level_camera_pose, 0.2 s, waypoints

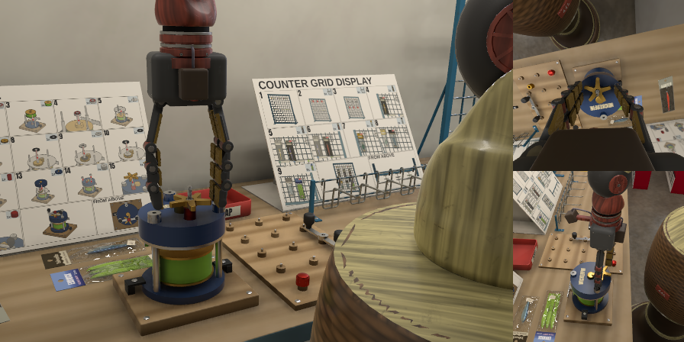R -85 216 647, 0 100 0, -94 0 -34, 68. Camera 385, 1 28 96, 100 -2 0
R479554412500600500406500466068

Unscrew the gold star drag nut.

R479554412500600500401500515068
